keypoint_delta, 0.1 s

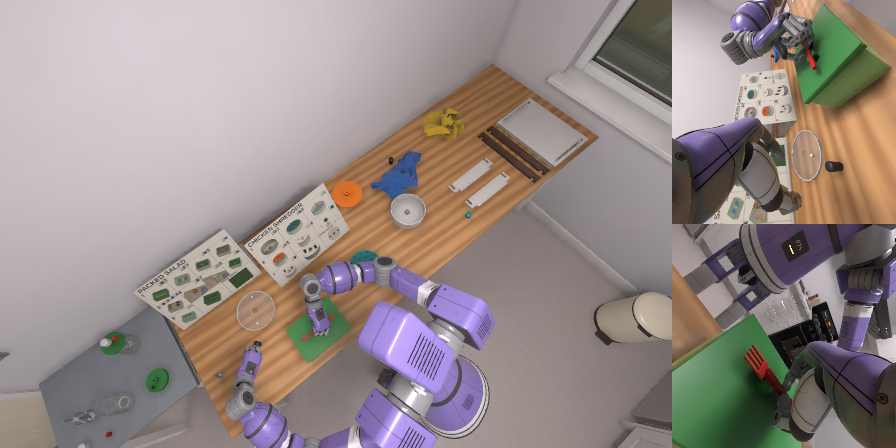R -195 1342 120, -35 87 -35, 60 -8 -80, 1, tips 17 33 106, 19 54 108, 6 45 65, -10 42 58. L -444 1284 22, -53 81 25, -43 0 -90, 35, tips 15 -13 124, 15 -81 125, 6 -44 74, -10 -40 66. Base. Camera 1471, -8 92 39, 100 9 0

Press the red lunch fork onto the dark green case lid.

R500505500503500496497500504t500501499i501497498m500500499r500500500 L500500500502500504498500496t500500500i500500500m500500500r500500500 B500500500
